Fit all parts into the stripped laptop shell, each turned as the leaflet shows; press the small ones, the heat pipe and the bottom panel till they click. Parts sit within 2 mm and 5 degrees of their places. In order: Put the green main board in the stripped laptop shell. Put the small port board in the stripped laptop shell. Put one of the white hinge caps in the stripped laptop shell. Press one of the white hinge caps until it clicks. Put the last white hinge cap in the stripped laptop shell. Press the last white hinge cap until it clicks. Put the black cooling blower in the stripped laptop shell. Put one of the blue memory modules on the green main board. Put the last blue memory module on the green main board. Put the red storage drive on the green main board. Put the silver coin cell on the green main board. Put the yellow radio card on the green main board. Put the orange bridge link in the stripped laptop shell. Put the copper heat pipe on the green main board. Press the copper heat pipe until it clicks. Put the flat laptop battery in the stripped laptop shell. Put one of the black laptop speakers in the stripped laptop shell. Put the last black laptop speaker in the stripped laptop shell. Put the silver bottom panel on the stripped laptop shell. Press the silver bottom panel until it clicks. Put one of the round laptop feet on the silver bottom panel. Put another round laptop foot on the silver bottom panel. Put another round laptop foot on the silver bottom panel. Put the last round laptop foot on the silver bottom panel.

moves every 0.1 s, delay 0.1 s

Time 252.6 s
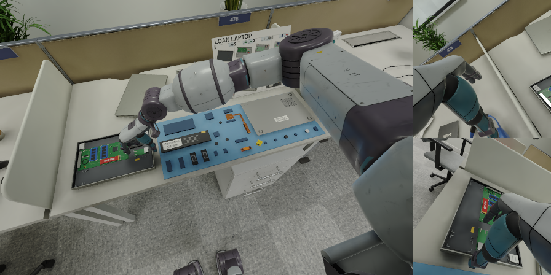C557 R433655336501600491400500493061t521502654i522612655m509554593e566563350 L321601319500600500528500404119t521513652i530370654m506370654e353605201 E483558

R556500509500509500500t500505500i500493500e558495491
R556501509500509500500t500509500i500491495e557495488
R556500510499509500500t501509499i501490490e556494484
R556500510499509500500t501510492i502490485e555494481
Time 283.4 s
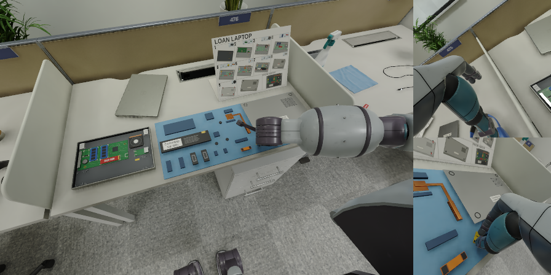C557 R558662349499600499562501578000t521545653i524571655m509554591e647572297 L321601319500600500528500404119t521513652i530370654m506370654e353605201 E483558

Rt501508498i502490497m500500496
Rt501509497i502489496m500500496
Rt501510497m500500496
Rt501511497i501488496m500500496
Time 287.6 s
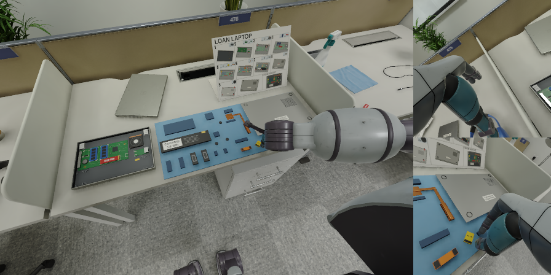C557 R561656345494600504565501576003t521541653i524575655m509554593e652567291 L321601319500600500528500404119t521513652i530370654m506370654e353605201 E483558

hold
R499501501
R497501502
R496501503
R496501504
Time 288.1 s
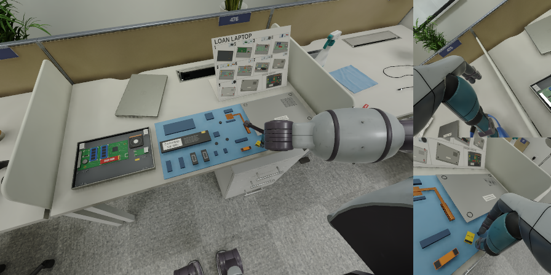C557 R560657345494600504565501576003t521541653i524575655m509554593e651568292 L321601319500600500528500404119t521513652i530370654m506370654e353605201 E483558

R496502504
R496502503e496502505
R496502503
R496502503
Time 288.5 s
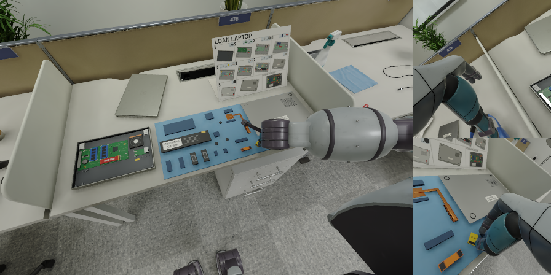C557 R559657347494600504565501576003t521541653i524575655m509554593e650569294 L321601319500600500528500404119t521513652i530370654m506370654e353605201 E483558

R497504502
R498504502
R499505501
R499505500
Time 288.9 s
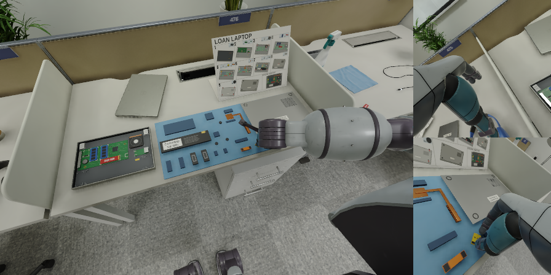C557 R557659348494600504565501576003t521541653i524575655m509554593e649571294 L321601319500600500528500404119t521513652i530370654m506370654e353605201 E483558

R500506500
R500506500
R500505500
R499503500
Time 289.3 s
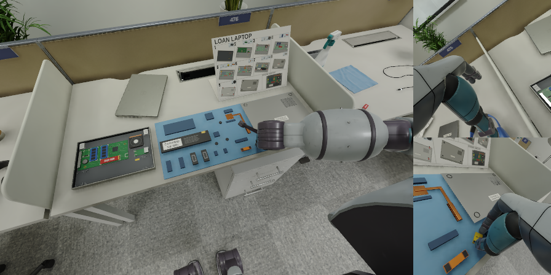C557 R557661348494600504565501576003t521541653i524575655m509554593e648572294 L321601319500600500528500404119t521513652i530370654m506370654e353605201 E483558

R500502500
R500502500
R500502500
R500500500t500501500
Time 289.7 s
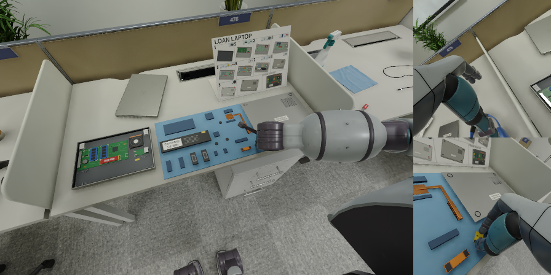C557 R557662348494600504565501576003t521541653i524575655m509554593e648573294 L321601319500600500528500404119t521513652i530370654m506370654e353605201 E483558

Ri500499500
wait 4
Rt500504500i500496500
Rt500506500i501494500
R500501500t500506500i501493500
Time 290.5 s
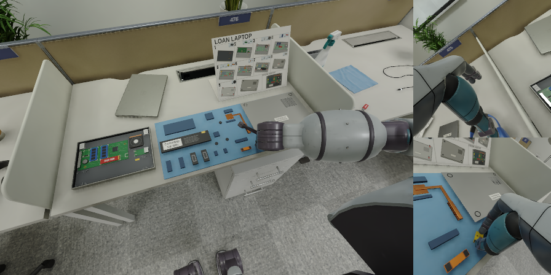C557 R557662348494600504565501576001t521543654i524574656m509554593e648572294 L321601319500600500528500404119t521513652i530370654m506370654e353605201 E483558

Rt500506499i501492499
Rt501504499i501495499
Rt501508497i501492497m500500498
Rt501512496i502488495m500499496
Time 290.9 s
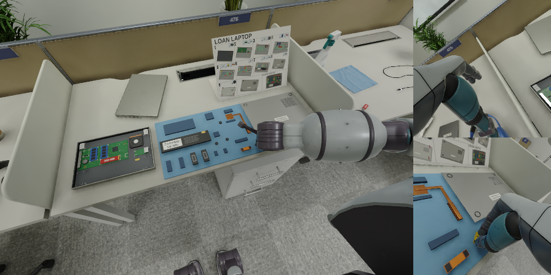C557 R557662348494600504565500576000t521545654i524570656m509554593e648572294 L321601319500600500528500404119t521513652i530370654m506370654e353605201 E483558

Rt501513496i502487495
Rm500500496
Rm500500496
Rm500500496
